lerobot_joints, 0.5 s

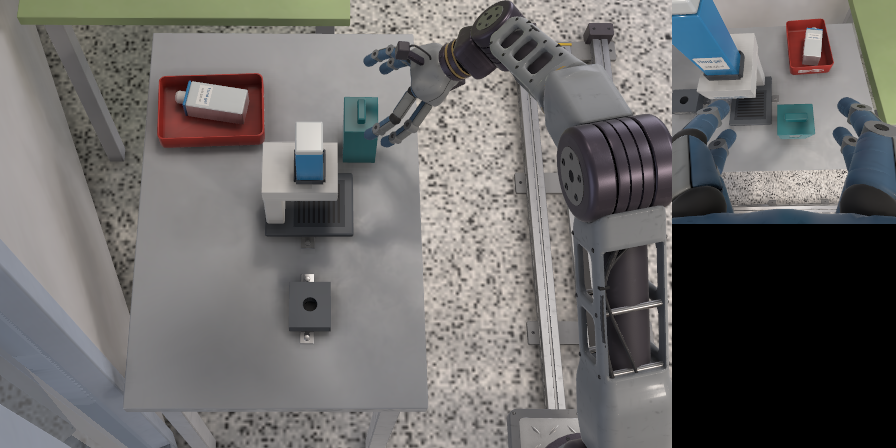R joints 78 41 89 54 55 -23, 589 -606 965, 68 1 -74, 1 -100 -1, 116, tips 19 -66 147, 18 66 147, -18 66 147, -18 -66 147. Torso joints 386. Base. Camera 672 144 2292, -1 -37 -93, -100 -1 1
{"j1.pos": 78.0, "j2.pos": 40.8, "j3.pos": 89.1, "j4.pos": 54.1, "j5.pos": 55.0, "j6.pos": -22.7, "grip.pos": 92, "thumb_x.pos": 18.9, "thumb_y.pos": -66.3, "thumb_z.pos": 146.9, "index_x.pos": 18.4, "index_y.pos": 65.8, "index_z.pos": 147.0, "middle_x.pos": -18.4, "middle_y.pos": 66.4, "middle_z.pos": 146.9, "ring_x.pos": -18.4, "ring_y.pos": -66.4, "ring_z.pos": 146.7, "t1.pos": 386.4, "forward.pos": 0.0, "left.pos": 0.0, "turn_left.pos": 0.0}

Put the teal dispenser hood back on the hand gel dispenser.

{"j1.pos": 79.7, "j2.pos": 45.4, "j3.pos": 86.7, "j4.pos": 55.3, "j5.pos": 54.6, "j6.pos": -25.9, "grip.pos": 92, "thumb_x.pos": 18.8, "thumb_y.pos": -65.5, "thumb_z.pos": 146.9, "index_x.pos": 18.4, "index_y.pos": 65.8, "index_z.pos": 147.1, "middle_x.pos": -18.4, "middle_y.pos": 66.4, "middle_z.pos": 146.9, "ring_x.pos": -18.4, "ring_y.pos": -65.6, "ring_z.pos": 146.6, "t1.pos": 386.4, "forward.pos": 0.0, "left.pos": -0.1, "turn_left.pos": 0.0}
